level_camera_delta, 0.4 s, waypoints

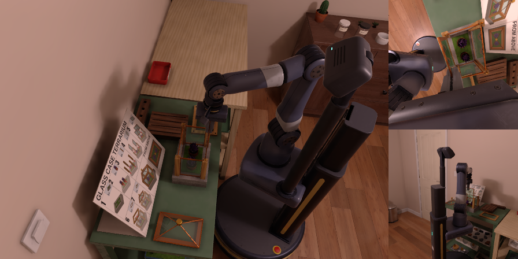R 102 870 730, -1 100 1, -99 -1 11, 3. Base. Camera 1143, 4 77 64, 100 -5 0

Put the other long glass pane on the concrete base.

R500563499500500500497 B500500500
